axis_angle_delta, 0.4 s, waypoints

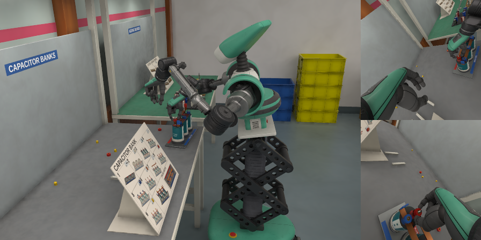R 422 23 156, 0 1 -100, 91 43 1, 10, tips 14 29 124, 16 63 126, 7 44 70, -10 41 62, -21 40 56. L 448 278 334, 0 -1 -100, -76 65 -1, 20, tips 15 -29 124, 24 -65 125, 6 -64 125, -10 -40 66, -21 -39 59. Base. Camera 85 1673 784, 17 -92 -36, -98 -17 -3

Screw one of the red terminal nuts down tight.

right position: 0.0 0.0 0.0; rotation: -0.02 0.08 -1.00 0.1; gripper: 1.4; thumb: 0.2 -0.3 0.0; index: -0.1 0.3 0.0; middle: -0.1 0.0 0.2; ring: 0.0 0.0 0.2; little: 0.0 0.0 0.2
left position: 0.0 0.0 0.0; gripper: 2.0; thumb: 0.0 0.0 0.0; index: 0.0 0.0 0.0; middle: 0.0 0.0 0.0; ring: 0.0 0.0 0.0; little: 0.0 0.0 0.0
base: 0.0 0.0 0.0
